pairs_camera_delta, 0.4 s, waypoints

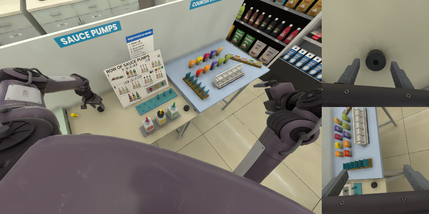R 412 -32 465, 20 -15 97, 44 90 5, 110. L -464 0 870, 0 50 86, -99 -9 6, 61. Base. Camera 1578, 0 -50 -87

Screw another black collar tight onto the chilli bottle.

R: position x=+0 y=+0 z=+0 rotation rx=+0.0 ry=-0.1 rz=+0.0 | L: position x=+0 y=+13 z=+25 rotation rx=+0.1 ry=+0.1 rz=+0.0 | base forward=+0 left=+0 turn_left=+0.0
